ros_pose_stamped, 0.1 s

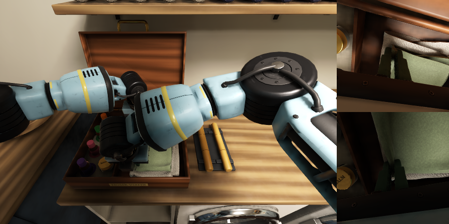R 393 112 52, 24 0 -97, 0 -100 0, 8. L 571 109 56, 14 -1 -99, 2 -100 1, 8. Base. Head 0 42. Camera 148 0 503, 74 0 -67, 0 -100 0
right_pose: {position: {x: 0.3930, y: 0.1123, z: 0.0524}, orientation: {x: -0.993, y: -0.002, z: -0.120, w: 0.001}}
right_gripper: {position: 0.0081}
left_pose: {position: {x: 0.5706, y: 0.1089, z: 0.0565}, orientation: {x: 0.997, y: 0.010, z: 0.070, w: 0.005}}
left_gripper: {position: 0.0083}
base: {forward: 0.0000, left: 0.0000, turn_left: 0.000}
head: {pan: 0.000, tilt: 0.733}

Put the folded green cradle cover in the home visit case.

right_pose: {position: {x: 0.3930, y: 0.1123, z: 0.0514}, orientation: {x: -0.993, y: -0.006, z: -0.120, w: 0.002}}
right_gripper: {position: 0.0301}
left_pose: {position: {x: 0.5716, y: 0.1088, z: 0.0565}, orientation: {x: 0.997, y: 0.010, z: 0.070, w: 0.004}}
left_gripper: {position: 0.0303}
base: {forward: 0.0001, left: 0.0000, turn_left: 0.000}
head: {pan: 0.000, tilt: 0.732}
